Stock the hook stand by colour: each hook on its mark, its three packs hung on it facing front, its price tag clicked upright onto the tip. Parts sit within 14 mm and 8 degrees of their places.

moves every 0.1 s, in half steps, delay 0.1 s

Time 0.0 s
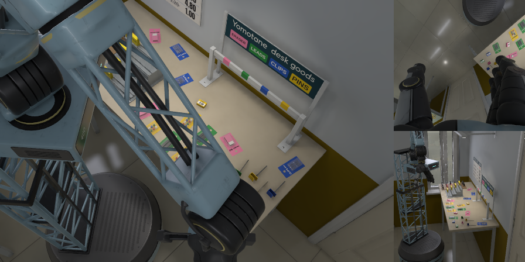C560 R515685286501600500505500600153t500408676i530590678m500590678r470590678e446539339

hold
B500500504
B500500515
B500500530
R502500504 B500500544
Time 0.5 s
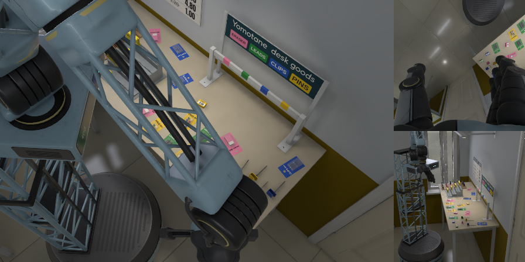C560 R518685289501600501502499600153t500408676i530590678m500590678r470590678e446539339

B500500556
B500500566
R500500503 B500500571
B500500572
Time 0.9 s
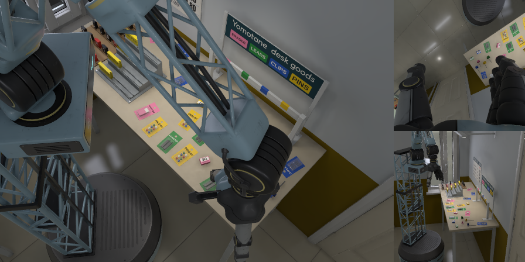C560 R528685308500600501489499599153t500408676i530590678m500590678r470590678e451539348

B500500570
B500500565
B500500556
B500500544
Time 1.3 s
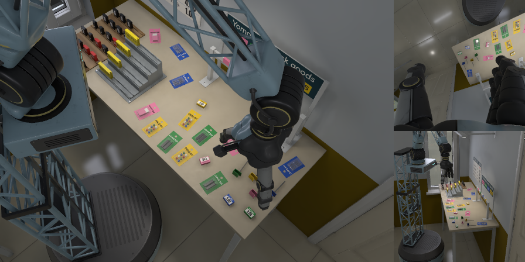C560 R539685339500600500467500595153t500408676i530590678m500590678r470590678e455539360

R500500497 B500500529
B499500513
R499500494 B492500503
B477500500
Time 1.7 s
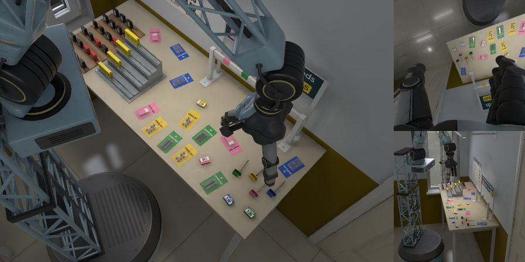C560 R541685349500600500461500592153t500408676i530590678m500590678r470590678e456539366

B461500500
B452500499
B452500499
B459500500
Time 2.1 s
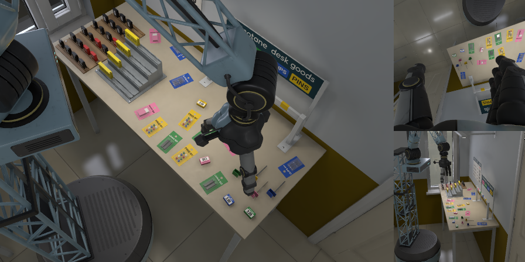C560 R526685342500600500461500592153t500408676i530590678m500590678r470590678e443540360

B474500500
hold
hold
hold
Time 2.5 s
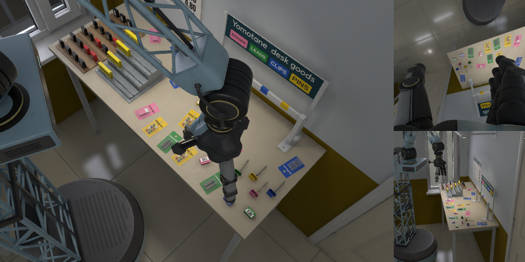C560 R518685339501600501461500592153t500408676i530590678m500590678r470590678e432539356

hold
hold
hold
hold
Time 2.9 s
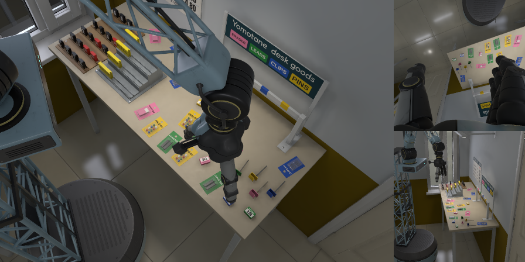C560 R518685339500600501461500592153t500408676i530590678m500590678r470590678e433539356

hold
hold
hold
hold
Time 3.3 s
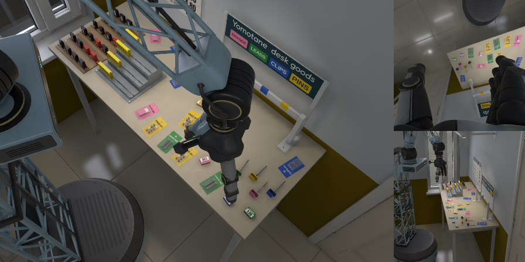C560 R518685339500600501461500592153t500408676i530590678m500590678r470590678e433539356

R500506500e500506500
R500518500e500520500
R500534500e500534500
R500546500e503544500
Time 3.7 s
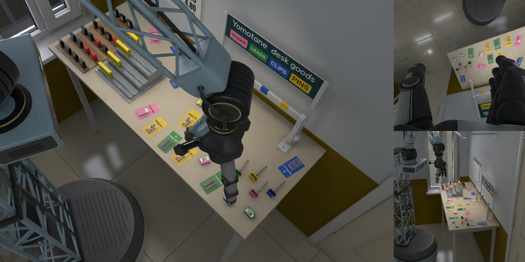C560 R518687339500600501461500592153t500408676i530590678m500590678r470590678e433541356

R500556500e507548497
R500552500e504546498
R500546500e500544500
R500540500e497542500
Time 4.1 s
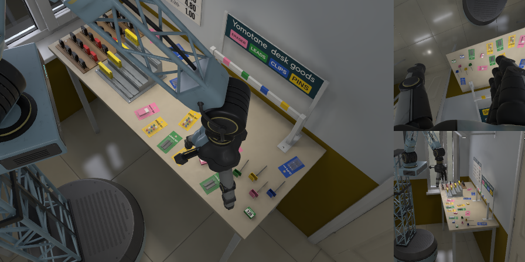C560 R519698339500600501461500592153t500408676i530590678m500590678r470590678e434550355

R499542502e499542502
R500542500e499542502
R500542500e500544500
R500542500e498544499
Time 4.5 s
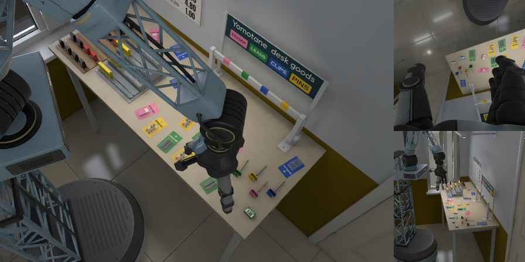C560 R519707339500600501461500592153t500408676i530590678m500590678r470590678e434559355

R500544500e500544500
R500542500e499544502
R500534500e493542503
R500520500e492530501
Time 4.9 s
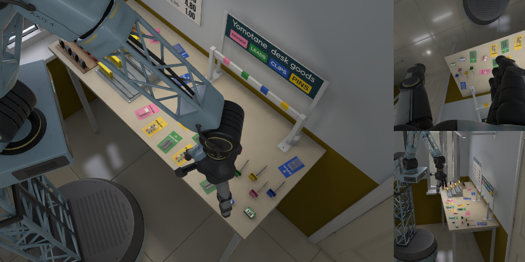C560 R519716339500600501461500592153t500408676i530590678m500590678r470590678e434568355

hold
hold
hold
hold
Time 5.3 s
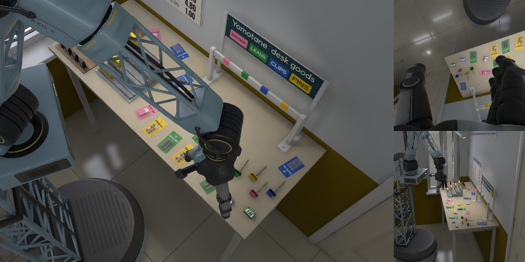C560 R519717339500600501461500592153t500408676i530590678m500590678r470590678e432572356

hold
Ri500502499r500502499
Ri500510495r500510495
Ri500520490r500520490
Ri500523487r500523487
Ri500525484r500525484
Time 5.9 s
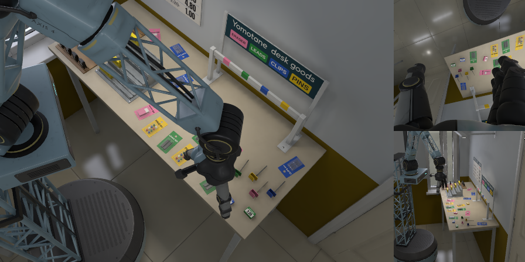C560 R519717339500600501461500592153t500408676i530599674m500590678r470599674e433572356

Ri500516489r500516489
Ri500511491r500511491
hold
hold
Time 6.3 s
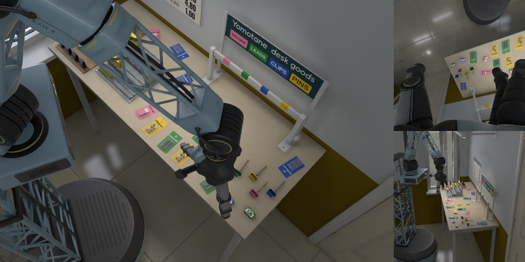C560 R519717339500600501461500592153t500407676i530622659m500590678r470622659e433572356

R505506503499508502500t500503500m500497500r500501499
R510510507496516502500t500507500m500494500
R519516511492524504500t500510500m500491500
R524520512491530506500t500511500m500490500
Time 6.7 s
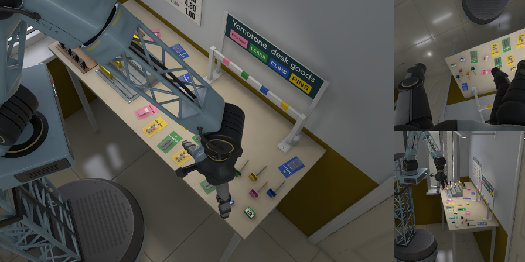C560 R519718340499600500466500594153t500410676i530625657m500587679r470625657e434573356

R529524515489536505500t500510499m500489499
R533528516489542505500t500508499m500489499
R533528518487544505500t500507500m500490500
R532530520487544505500t500506500m500490500
